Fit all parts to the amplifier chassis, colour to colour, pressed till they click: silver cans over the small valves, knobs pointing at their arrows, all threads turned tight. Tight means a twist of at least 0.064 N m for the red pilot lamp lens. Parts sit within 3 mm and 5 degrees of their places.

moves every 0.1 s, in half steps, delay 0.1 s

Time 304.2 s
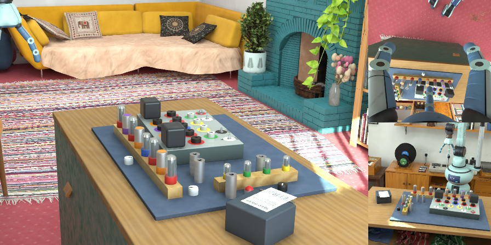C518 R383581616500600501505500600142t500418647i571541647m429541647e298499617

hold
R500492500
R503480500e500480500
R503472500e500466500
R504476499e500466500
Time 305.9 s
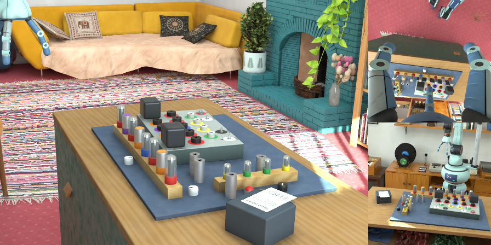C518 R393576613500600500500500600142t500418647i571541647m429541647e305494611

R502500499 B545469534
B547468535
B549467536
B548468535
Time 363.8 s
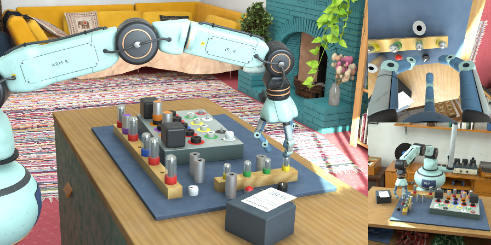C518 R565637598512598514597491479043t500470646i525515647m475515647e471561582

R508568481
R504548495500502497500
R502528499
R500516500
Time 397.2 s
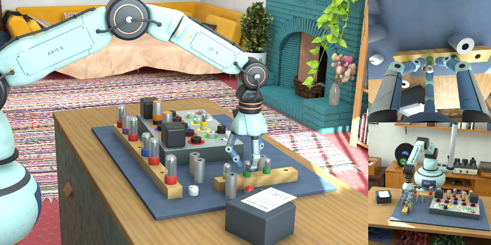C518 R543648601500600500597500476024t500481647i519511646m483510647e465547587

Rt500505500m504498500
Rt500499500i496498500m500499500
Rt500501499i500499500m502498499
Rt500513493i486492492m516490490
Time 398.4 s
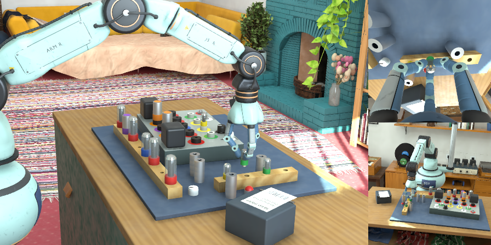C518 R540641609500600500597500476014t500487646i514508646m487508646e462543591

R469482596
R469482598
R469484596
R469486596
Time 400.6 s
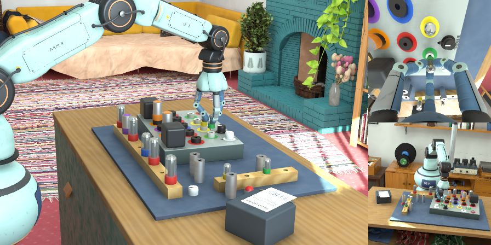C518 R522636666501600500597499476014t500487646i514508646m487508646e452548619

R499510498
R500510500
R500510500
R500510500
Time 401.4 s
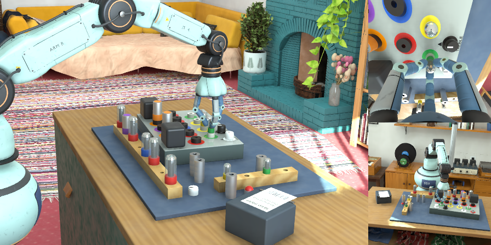C518 R522639666501600500597499476014t500487646i514508645m487508646e452548619

R500520500t500527483i467481473m533480473
R500524500t500528481i466480471m534480471
R500528500i467481472m534480470
R503502500500500500500t500528481
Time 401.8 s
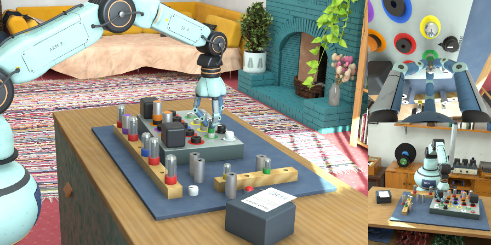C518 R522640666502600500597499476013t500487645i514508645m487508645e453548619

hold
hold
hold
hold
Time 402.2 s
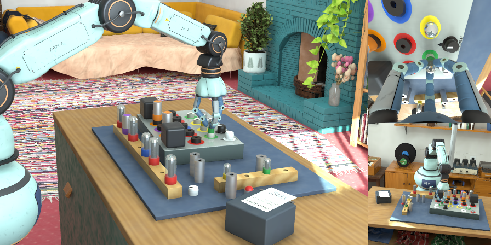C518 R522640666502600501597499476013t500488645i514508645m487508645e452548619

hold
R500498500498500501500
R500494500
Rt500526483i468482475m532481474
Rt500527482i468481474m533480472
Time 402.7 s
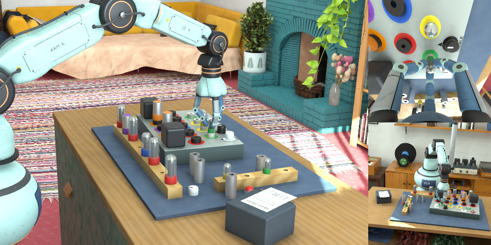C518 R522640666501600500597499476013t500487645i514508645m487508645e453549619

Rt500528481i466480472m534480470
hold
R500500500
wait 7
Rt500527483i468481474m533480472
R500498500t500514493i483490490m518489489
R500496500t500499500i500500501m500500501
R500494500t500498500i502501500m498501500
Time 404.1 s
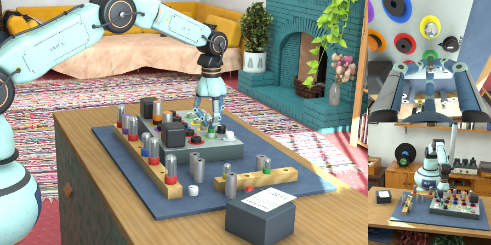C518 R522640666501600500597499476013t500487645i514508645m487508646e453548619

Rt500496499i503502499m497502499
Rt500488499i510506499m490506499
Rt500484500i513507500m487507500
Rt500488501i508505501m490505501
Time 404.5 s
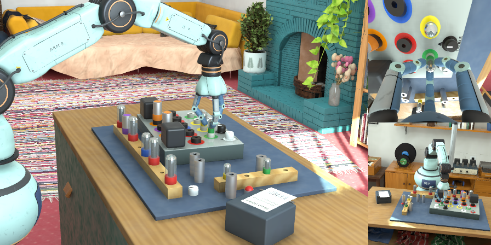C518 R522639666501600500597499476025t500481645i519511645m483511646e452548619

Rt500495501i503502501m495502501
hold
hold
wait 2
R500486500
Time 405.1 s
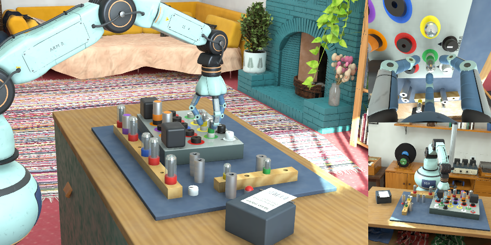C518 R522639666501600500597499476046t500469646i527516646m473515647e452548619

R499466498
R502456483
R504462459
R507476430
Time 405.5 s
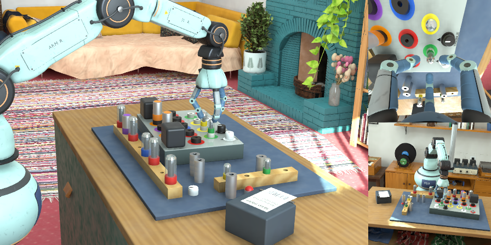C518 R522632663501600500597499476046t500469646i527516646m473515647e451545617

R509490406
R511502397
R513510393
R513512393
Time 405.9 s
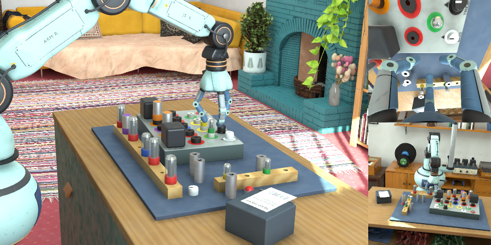C518 R524630642501600500597499476046t500469646i527516646m473515647e451535607

R511514394500498503500
R511514394
R513514393
R513514393
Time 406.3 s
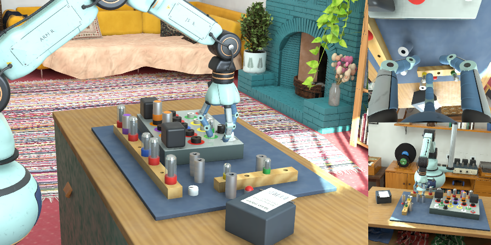C518 R527633619500600501597500477046t500469646i527516646m473515647e452531596

R513514393
R511516394
R512516399
R509518416
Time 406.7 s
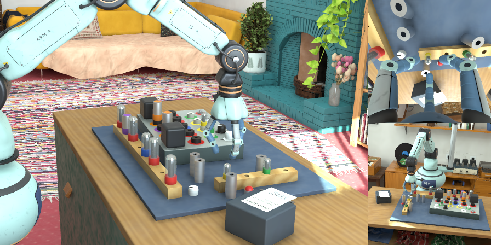C518 R530637595500600501597500477046t500469646i527516646m473515647e454530585

R508516437
R504514465
R502512486
R500508497
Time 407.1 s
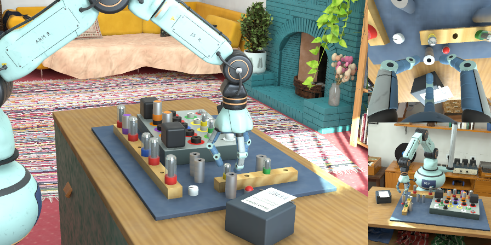C518 R531640583500600501597500477046t500469646i527516646m473515647e456531579

hold
hold
R500500500
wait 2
R498508501
R497516502
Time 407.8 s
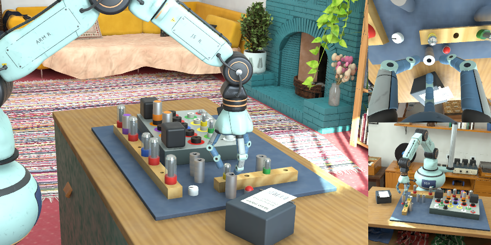C518 R531641583500600500597500477046t500469646i527516646m473515647e457532579

R498524501
R500530500
R500530500
R500526500
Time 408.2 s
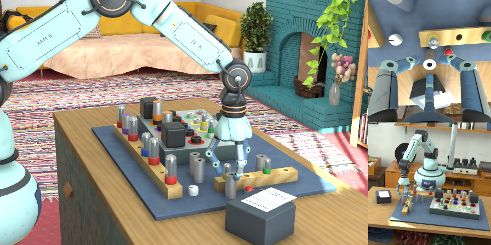C518 R531646583500600500597500477046t500469646i527516646m473515647e458534579

R500520500
R500512500
R500506500
hold
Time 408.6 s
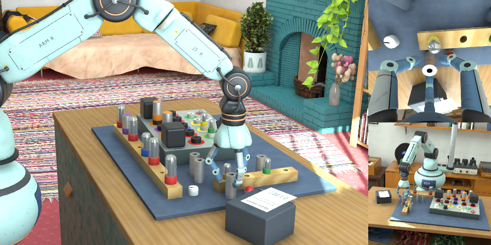C518 R531650583500600500597500477046t500469646i527516646m473515647e460536579

hold
hold
Rt500504500i496497500m505497500
hold
Rt500504500i496498500m505497500
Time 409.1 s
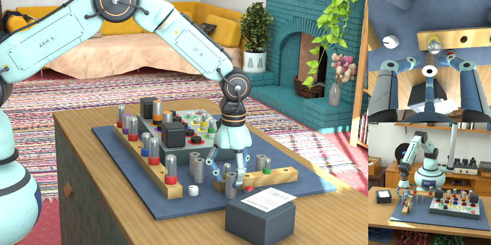C518 R531651583500600500597500477042t500471646i525515646m475514647e460536579

Rt500504500i496498500m505497500
Rt500504500i496498500m505497500
Rt500504500i496498500m505497500
Rt500504500i496498500m505497500
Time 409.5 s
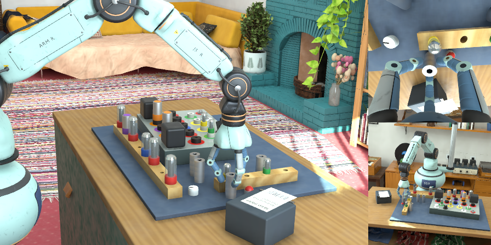C518 R531651583500600500597500477030t500476646i520512646m481511647e460536579

Rt500504500i496498500m505497499
Rt500499500i498499500m501500499
Rt500511495i486492492m515492491
Rt500522488i473484481m528484480
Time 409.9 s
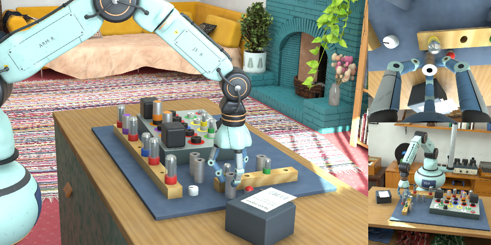C518 R531650583500600500597500477026t500478647i518511647m483509647e460536579

Rt500530482i465479471m536479470
R500488500m535480471
R500466500i466480473m535481472
R498440504
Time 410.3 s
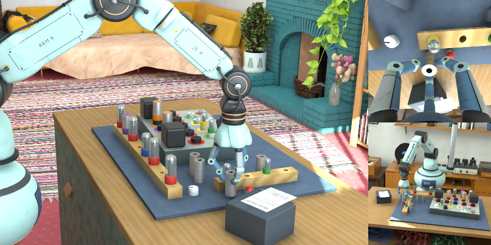C518 R531649583500600500597500477021t500480645i517509645m485508645e459536579

R499416508m534480472
R496406525
R494416552
R492434576
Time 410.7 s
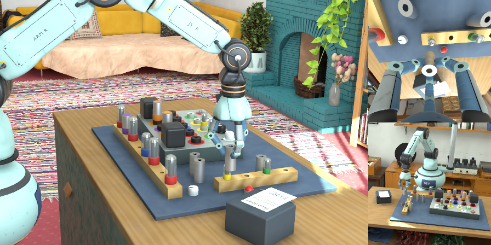C518 R530631588501600500597500477021t500480645i516510645m485508645e453528580

R491454592
R490470600
R489484603
R489490606
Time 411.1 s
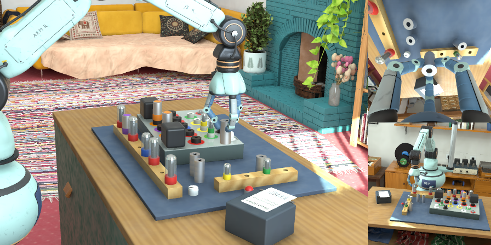C518 R528621608500600500597500477021t500480645i516510645m485508645e449525588

R489494608
R490494607
R490494607500500500500
R488494604
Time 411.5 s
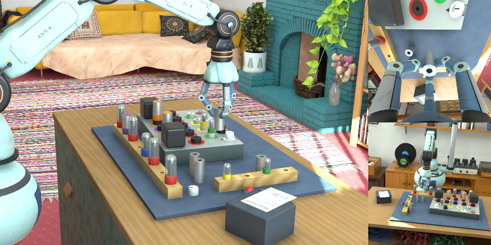C518 R526620632500600500597500477021t500480645i516510645m485508645e449528598

R488494604
R489496603
R491498602
R492504586
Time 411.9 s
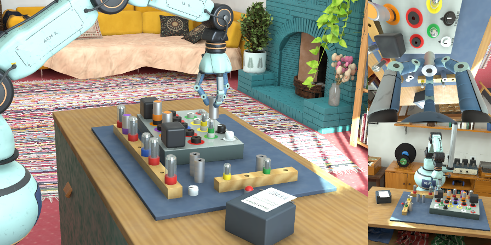C518 R523619652500600499597500477021t500480645i516510645m485508645e449535610

R494510559
R498512531
R500512510
R500510503
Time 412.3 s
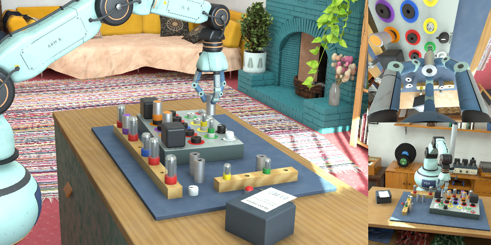C518 R522621666500600499597500477021t500480645i516510645m485508645e450543618

R500506500
hold
hold
hold
hold
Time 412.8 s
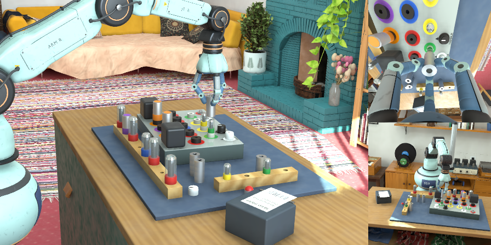C518 R522622666500600500597500477021t500480645i516510645m485508645e451544618

R502502499
R503504498501500502500
R505506496502502503500
R505506496
R502510499501500502500
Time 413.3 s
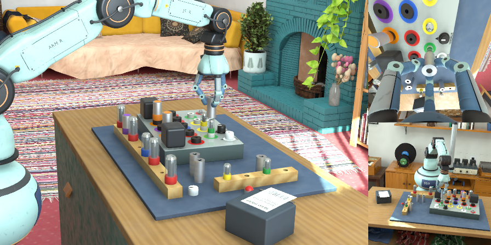C518 R523623665498600501597502476021t500480645i516510645m485508645e451545617

R500516500
R500524500
R500530500
R500534500
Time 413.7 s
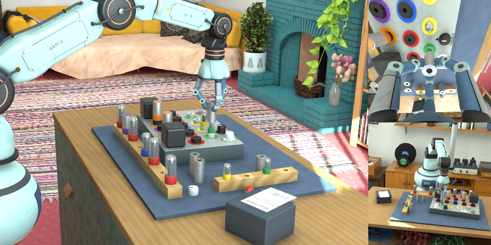C518 R523627665498600501597502477021t500480645i516510645m485508645e452546617

R500532500
R500524500t500529482i467480473m534480473
R500516500
R500510500
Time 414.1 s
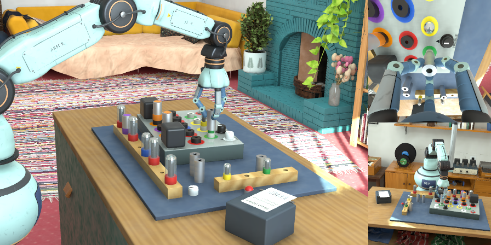C518 R523633665498600501597502477021t500480645i516510645m485508645e453548618

hold
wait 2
R500502500
R500506500
R500510500
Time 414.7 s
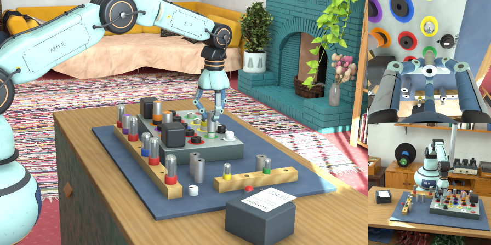C518 R523634665498600501597502477021t500481645i516510645m485508646e453549618

R500512500
R500512500
R500510500
R500510500
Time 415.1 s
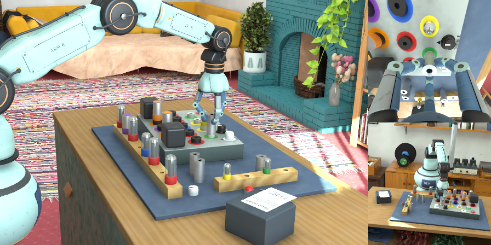C518 R523636665498600501597502477021t500481645i516510645m485508646e454550618

R501510502
R501510502
R500510500
R500514500
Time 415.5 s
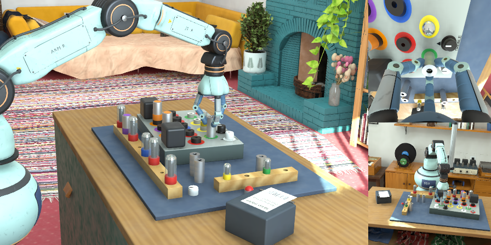C518 R523638665498600501597502477021t500481645i516510645m485508645e454551619

R500518500
R500522500
R501526502
R501530502t500527484i467480474m535480471
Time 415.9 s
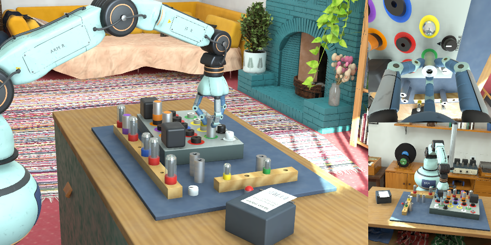C518 R523639665499600501597502477021t500481645i516510645m485508645e454551619

R503532500
R503538500
R504504502
R501502502
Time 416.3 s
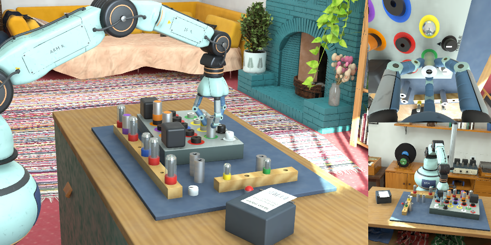C518 R523639665499600502597502477021t500480645i516509644m485508644e454551619

R501506502500500500500
hold
hold
hold
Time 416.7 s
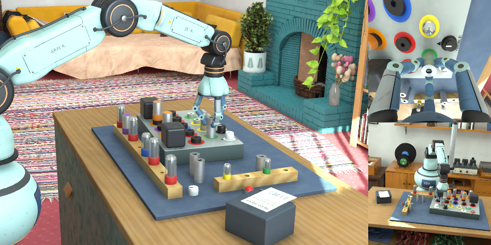C518 R523639665498600501597502477021t500480645i516509644m485507645e454551619

R500502500
R500498500
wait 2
Rt500516493i481489490m520489489
Rt500499500i499500500m501500500
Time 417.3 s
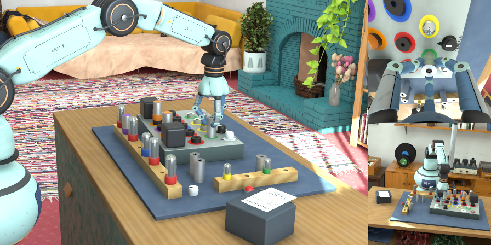C518 R523639665498600501597502477021t500480645i516509645m485507645e454550618

Rt500498500i501501500m499501500
Rt500496499i503502499m497502499
Rt500494500i506504500m492505500
R500500500t500493501i508505501m490507501
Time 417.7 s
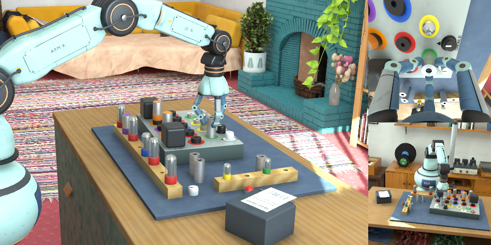C518 R523639665498600501597502477028t500476645i519511645m482509645e454550618

Rt500496501i506503501m493505501
Ri503502501
hold
hold
R500490500
